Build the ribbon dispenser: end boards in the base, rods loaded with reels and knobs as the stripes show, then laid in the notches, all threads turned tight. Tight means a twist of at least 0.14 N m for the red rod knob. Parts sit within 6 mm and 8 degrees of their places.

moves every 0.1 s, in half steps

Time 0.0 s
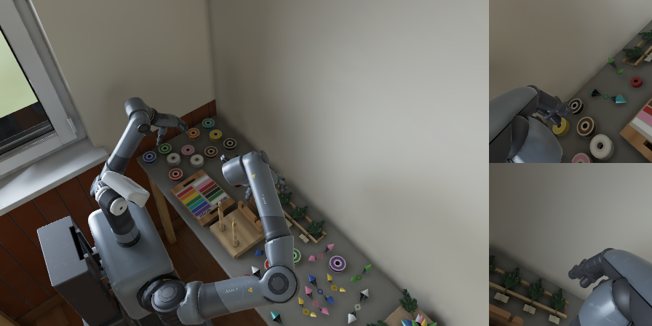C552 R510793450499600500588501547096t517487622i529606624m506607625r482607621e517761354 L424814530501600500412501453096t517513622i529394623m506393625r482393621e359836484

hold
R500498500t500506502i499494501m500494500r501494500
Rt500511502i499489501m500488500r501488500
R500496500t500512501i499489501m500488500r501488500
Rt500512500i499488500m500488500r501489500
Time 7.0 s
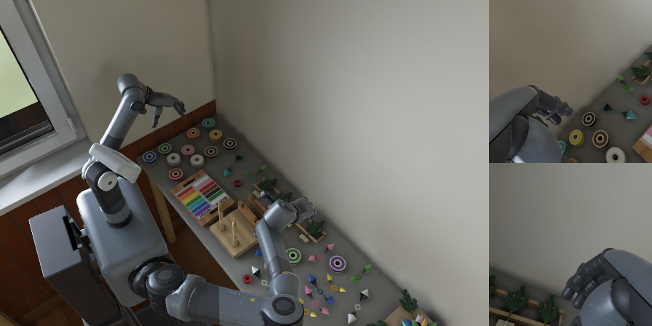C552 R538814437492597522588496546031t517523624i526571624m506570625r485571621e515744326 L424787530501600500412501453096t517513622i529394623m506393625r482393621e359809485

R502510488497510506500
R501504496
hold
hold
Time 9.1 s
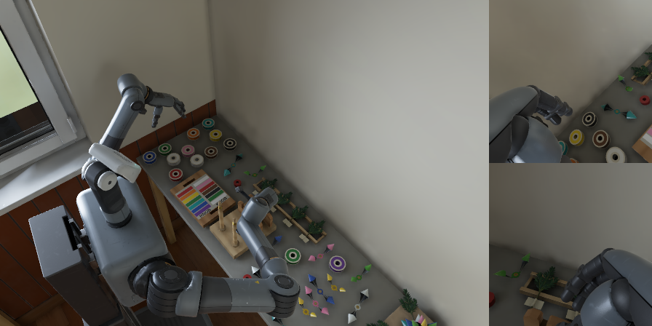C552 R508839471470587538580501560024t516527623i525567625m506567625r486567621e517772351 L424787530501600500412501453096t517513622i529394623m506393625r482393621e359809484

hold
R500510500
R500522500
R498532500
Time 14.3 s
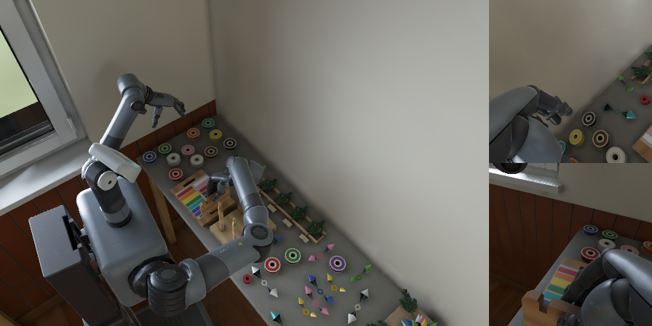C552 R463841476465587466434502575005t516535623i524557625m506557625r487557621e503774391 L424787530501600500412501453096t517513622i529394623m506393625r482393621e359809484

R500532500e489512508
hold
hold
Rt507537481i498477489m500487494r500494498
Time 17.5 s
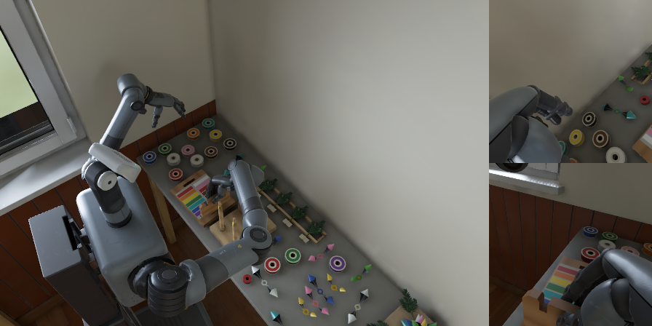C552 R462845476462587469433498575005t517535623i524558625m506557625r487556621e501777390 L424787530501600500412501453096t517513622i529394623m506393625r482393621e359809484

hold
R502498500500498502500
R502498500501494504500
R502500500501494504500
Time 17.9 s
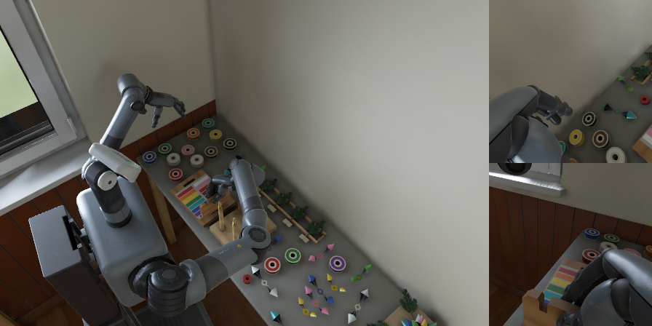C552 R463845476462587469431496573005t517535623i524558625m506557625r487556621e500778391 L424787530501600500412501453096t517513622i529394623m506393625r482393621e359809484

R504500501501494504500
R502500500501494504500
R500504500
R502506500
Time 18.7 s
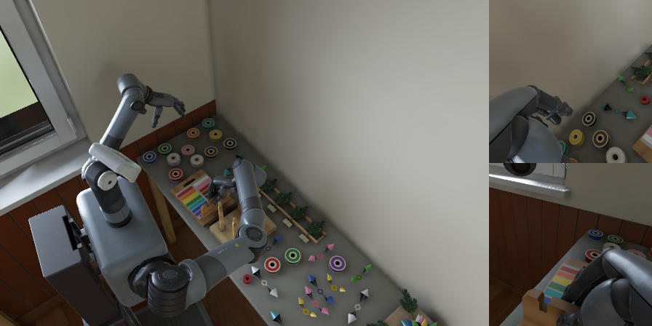C552 R463847477461586468429494570005t517535623i524558625m506557625r487556621e498780393 L424787530501600500412501453096t517513622i529394623m506393625r482393621e359809484

R500508498
R500508500t503537481m500487493r500496498
R500510500
R500510500
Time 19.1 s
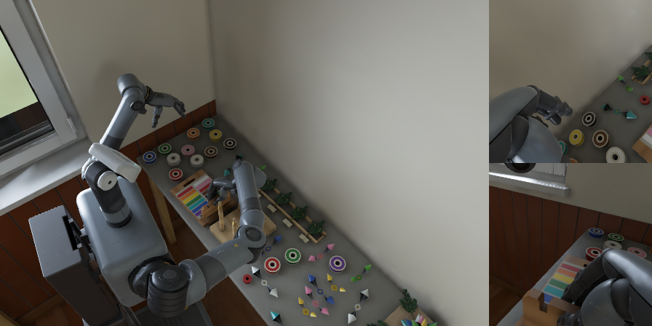C552 R463849477461586468429494571005t516535623i524558625m506557625r487556621e497781393 L424787530501600500412501453096t517513622i529394623m506393625r482393621e359809484

R500508500
R500508500
R500508500
hold
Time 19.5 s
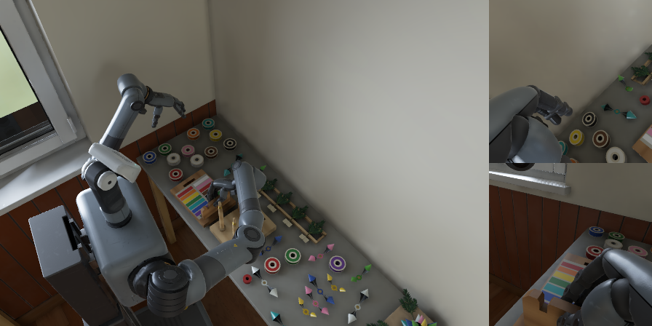C552 R463851477460586468429494571005t517535623i524558625m506557625r487556621e496782394 L424787530501600500412501453096t517513622i529394623m506393625r482393621e359809484

hold
hold
Rt503528488i498481491m500490495r500497499 Lt500498501i500502501m500503500r500503500
R500500500t501510497i499493498m500497499r500499500 L506500501t500492502i499508501m500508500r501508500
Rt500499500i500501500m500501500r500501500 L528496502t500489501i499511501m500512500r501512500e484478514
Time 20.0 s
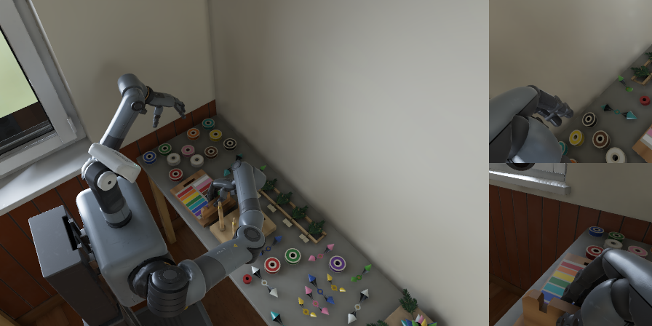C552 R463851477461586468429494571006t517535623i524558625m506557625r487556621e496782394 L425787530501600500412501453096t517510623i529397625m506396625r482397621e359808485

R500496500t500499500r500501500 L554492502500498500500t500489501i499511500m500512500r501512500e469450532
R500474498t500499500i500502500m500502500r500502500 L581492502t500488500i499511500m500512500r501512500e483440548
R502446498t500499500i500502500m500502500r500503500e526470488 L599492503500496500500t500488500i499512500m500512500r501512500e516448557
R511432496500504498500t500496500i501506500m500506500r499507500e535460481 L609488502500496498500t500488500i499512500m500512500r501512500
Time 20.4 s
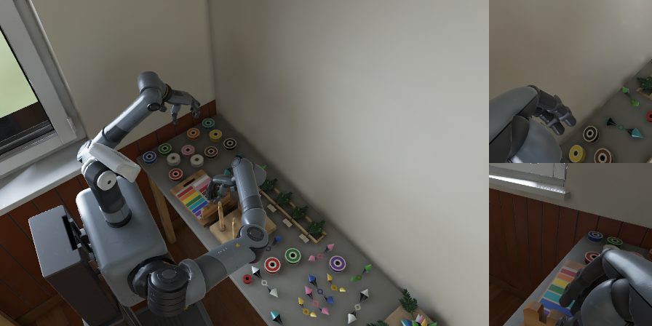C552 R463843476461586468430494571012t517532624i525561625m506560625r486559621e499779392 L444785530500600500413500451062t517493624i527415625m506414625r484415621e357797495

R524434491501508494500t500491500i501510500m500510500r499509500e541458472 L611488503500496498500t500489500i499512500m500512500r501512500
R543450482500514490500t500491500m500510500r499510500 L611488503t500490500i499512500m500512500r501512500
R562468475498520484500t500494500r499507500 L608490498502496498500t500491500i500505500m500505500r500505500
R578486469499526480500 L597502486t500492500i500505500m500505500r500505500
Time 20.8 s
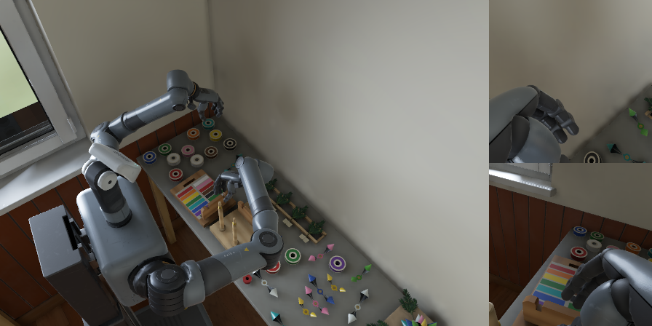C552 R474834472467590472439502579030t517523624i526570625m506570625r485570621e509770383 L467783530500600500414500449038t517481624i526427625m506426625r485426621e370786507

R586496467499528478500 L583518470500496498500t500497500m500503500
R586500467499528478500e531460442 L562536449t500501500i500501500m500501500
R584500468499528478500e526454451 L545550432501496496500t500492498i500506499m500503499e521522495
R584500466498528475500 L536560423t500498500i500501500m500501500e522540487
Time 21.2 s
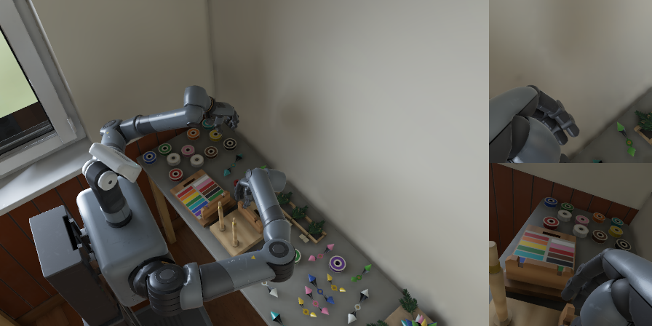C552 R494834465477595478459511591031t517523624i526570625m506571625r485570621e516761371 L480793518500600500415500447029t517476623i526431624m506429624r485429621e378786510

R583500462498528475500 L532562422500498498500t500493498i500504499m500502499e522538487
R576500455500528476500 L532562420500496500500t500502500i500498500m500500501
R569500446500528476500 L533564416
R560500436499528478500 L531564416500498500500t500504501
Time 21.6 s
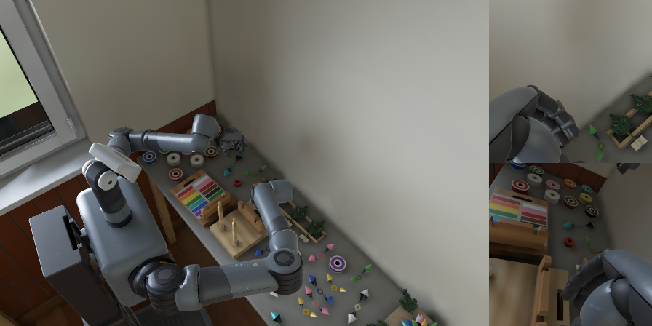C552 R511834454491598480483518597031t517523624i526570625m506571625r485570621e519752359 L487807500500600500417500445029t517476623i526430624m506429625r485429621e383793507

R553500431499528478500 L531566418500496498500
R549502429498528475500 L531566418
R550502427498530475500 L533564418498498500500
R552502427500530476500e494484432 L533566418498496500500
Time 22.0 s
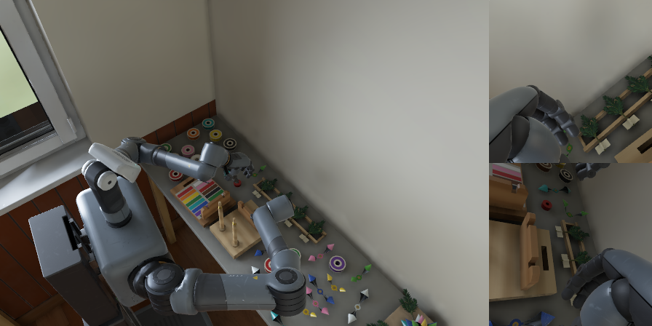C552 R521835440503598480505520598031t517523624i526570625m506571625r485570621e519746343 L493820484501600500418501443031t517477623i526430624m506429625r485429621e392801503

R552502427499530478500 L533564418500496500500
R549502429497528477500 L530564420
R549504429498528475500 L530562424500498500500
R551502429498528475500 L526552435500496500500
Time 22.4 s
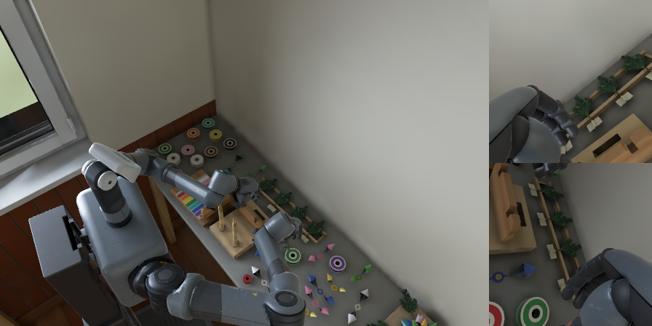C552 R534835422517596477533517593031t517523624i526570625m506571625r485570621e516746330 L500835464500600500420501440031t517477623i526430624m506429625r485429621e402809495

R551502429498528475500 L518540450
R551502429500530476500 L510522471
R551502429500530476500e484506457
R549502431497528477500e486502470
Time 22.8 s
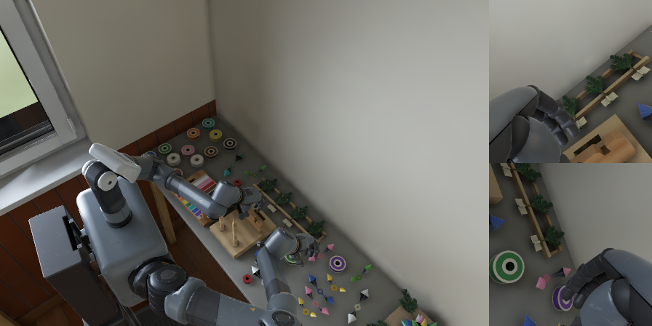C552 R546835406528591471555509583031t517523624i526570625m506571625r485570621e513748319 L502839459500600501420501440031t517477623i526430624m506429625r485429621e406812490

R546502434497526477500e488504474
R541502444499522480500
R531502456498518486500
R518502474497510491500
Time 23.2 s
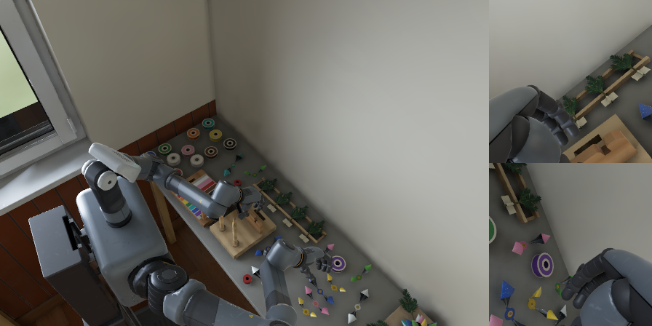C552 R554836394534587465568503573031t517523624i526570625m506571625r485570621e510749314 L502839459500600500420501440031t517477623i526430624m506429625r485429621e406811490

hold
R500500502500500500500
hold
hold
hold
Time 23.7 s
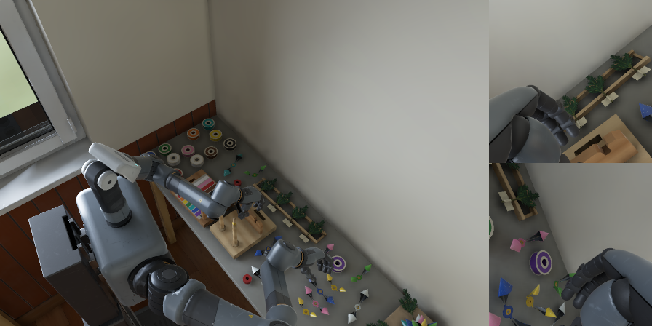C552 R554836394535587465569502573031t517523624i526570625m506571625r485570621e510749314 L502839459500600500420500440031t517477623i526430624m506429625r485429621e406811490

L500512500
L498524500
L498534500
L500538500t500497500i500502500m500504499r500503500
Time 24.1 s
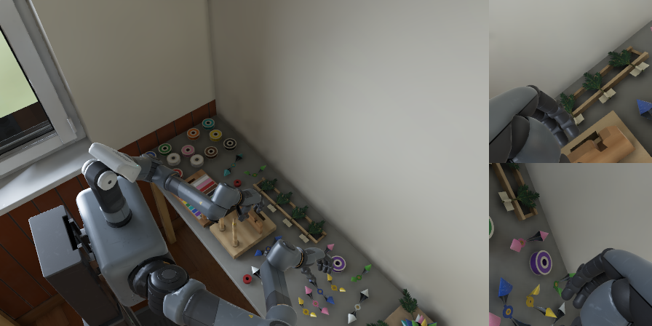C552 R554836394535587465569502573031t517523624i526570625m506571625r485570621e510749314 L502843459500600500420500440031t517477623i526430624m506429625r485429621e405812490

L500536502t500495500i500504500m500506499r500505500
L500528500r500505500e495500503
L498516500t500496500i500504500m500505500r500505500
Lt500497500i500504500m500504500r500505500
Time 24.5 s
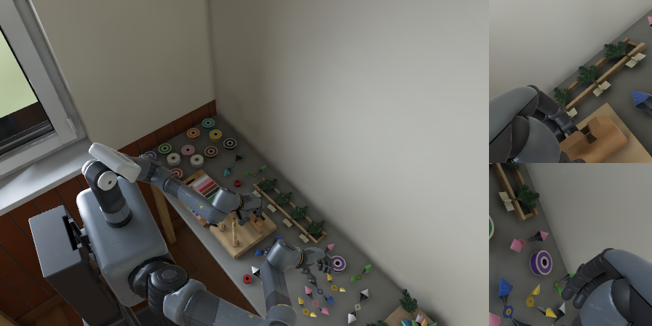C552 R554836394535587465568502573031t517523624i526570625m506571625r485570621e510749314 L502850459500600500420500440021t517473623i525434624m506436624r486434621e404813490

Lt500497500i500504500m500504500r500505500
L500498500t500496500i500504500m500505500r500505500
Lt500496500i500504500m500504500r500505500
Lt500496500i500504500m500505500r500505500
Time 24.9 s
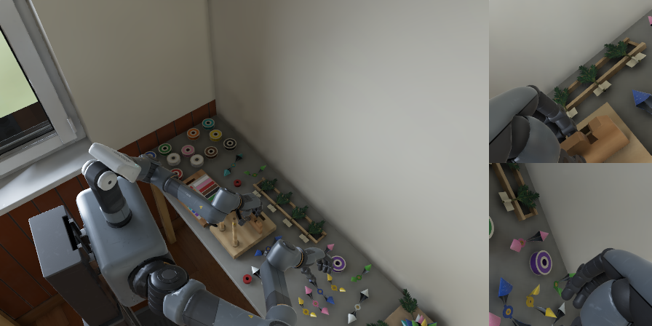C552 R554836394535587465568502573031t517523624i526570625m506571625r485570621e510749314 L502850459500600500420500440012t517468623i525439624m506441624r486441621e404813490

Lt500496500i500504500m500505500r500506500
Lt500501500i500504500m500499500r500501500
Li500504500
Li500505500
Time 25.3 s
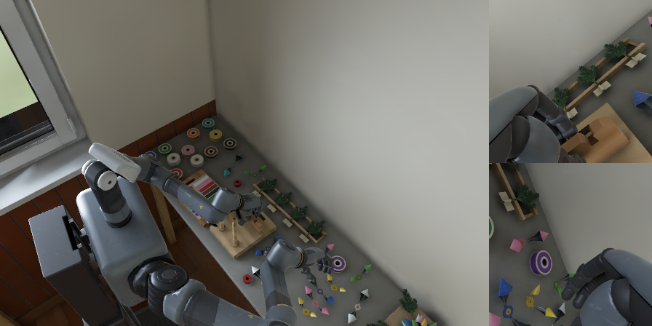C552 R554836394535587465568502573031t517523624i526570625m506571625r485570621e510749314 L502850459500600500420500440011t517470624i524443625m506442625r487443622e404813490

L500498500t501488497i500504498m500504499r500502499
L500488500t503473491i499511495m500509497r500504498
L500472500t505461482i499518491m500512495r500506498
L500450500t505461480i498522489m500512494
